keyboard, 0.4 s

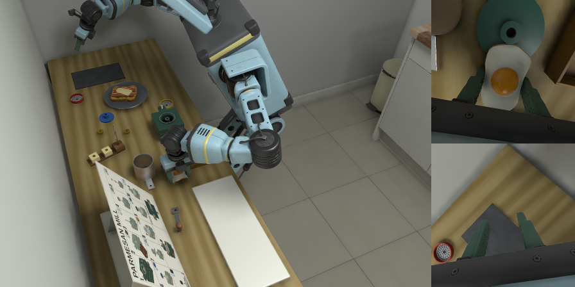R -637 990 1608, -48 87 10, 20 0 98, 45. L -133 1125 919, 0 100 1, 91 0 41, 56. Base. Camera 1137, 0 72 70, 100 0 0

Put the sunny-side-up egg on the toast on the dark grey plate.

L> r1 s19 x1
